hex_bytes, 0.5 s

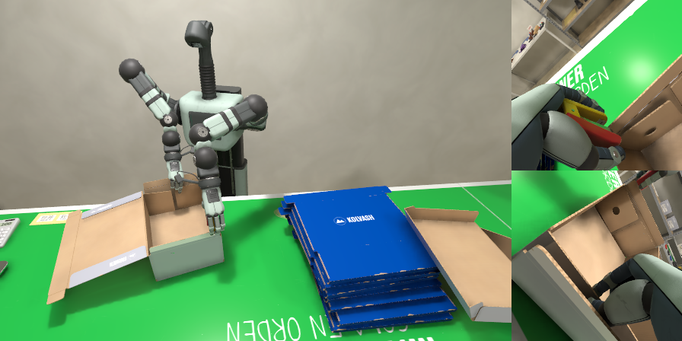R -307 671 945, -11 99 -4, 33 0 -94, 0, tips 13 35 104, 14 43 105, 5 38 53, -9 36 47. L -142 609 673, -7 100 3, -36 -5 93, 41, tips 13 -12 104, 18 -66 105, 3 -66 105, -10 -61 102. Base. Camera 766, -1 53 85, 100 1 0

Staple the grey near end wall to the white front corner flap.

800800800800800800FFF8008008008008008008008008008008008007F97FA893800800800887800800800800800800800800800800800800800800800
